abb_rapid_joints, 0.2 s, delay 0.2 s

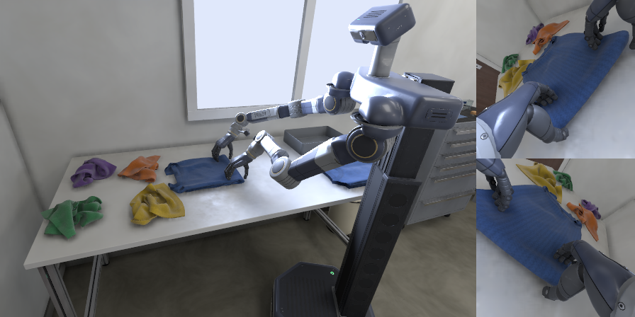R joints 56 68 -94 50 109 -47 -58, 596 -364 823, 2 1 -100, 79 61 2, 64, tips 15 7 125, 21 86 126, 4 86 125, -12 86 121, -28 89 109. L joints -33 53 -54 48 2 -81 84, 494 -186 823, 2 0 -100, -98 -17 -2, 63, tips 15 -8 124, 21 -86 125, 4 -86 125, -12 -87 121, -27 -89 109. Torso joints 601. Base. Camera 359 913 1491, 11 -88 -46, -99 -14 4
T_ROB_R: MoveAbsJ [55.9,68.3,-94.4,50.1,108.9,-47.0,-58.0], vmax, fine, tool0;
T_ROB_R: g_MoveTo 63.7;
T_ROB_R: Set_thumb [15.3,7.0,124.6];
T_ROB_R: Set_index [20.9,85.7,125.6];
T_ROB_R: Set_middle [3.5,85.8,125.3];
T_ROB_R: Set_ring [-12.2,86.4,121.3];
T_ROB_R: Set_little [-28.0,88.8,109.4];
T_ROB_L: MoveAbsJ [-33.3,52.7,-53.6,48.0,1.6,-81.3,84.1], vmax, fine, tool0;
T_ROB_L: g_MoveTo 63.3;
T_ROB_L: Set_thumb [15.1,-7.7,124.3];
T_ROB_L: Set_index [21.3,-86.0,125.4];
T_ROB_L: Set_middle [4.0,-86.0,125.5];
T_ROB_L: Set_ring [-12.2,-86.8,121.4];
T_ROB_L: Set_little [-27.5,-89.1,109.2];
Set_torso [601.1];
Set_base [0.0,0.0,0.0];

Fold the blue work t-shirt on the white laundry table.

T_ROB_R: MoveAbsJ [55.8,68.3,-94.5,50.0,108.8,-47.1,-58.0], vmax, fine, tool0;
T_ROB_R: g_MoveTo 55.7;
T_ROB_R: Set_thumb [15.3,11.0,124.6];
T_ROB_R: Set_index [21.0,80.7,125.0];
T_ROB_R: Set_middle [4.3,81.3,125.1];
T_ROB_R: Set_ring [-13.0,83.4,121.2];
T_ROB_R: Set_little [-28.0,85.7,109.4];
T_ROB_L: MoveAbsJ [-33.3,52.7,-53.6,47.9,1.7,-81.2,84.1], vmax, fine, tool0;
T_ROB_L: g_MoveTo 53.8;
T_ROB_L: Set_thumb [15.1,-12.7,124.3];
T_ROB_L: Set_index [21.3,-82.0,125.4];
T_ROB_L: Set_middle [4.0,-81.0,125.5];
T_ROB_L: Set_ring [-12.2,-81.8,121.4];
T_ROB_L: Set_little [-27.5,-86.1,109.2];
Set_base [-0.1,-0.1,0.0];
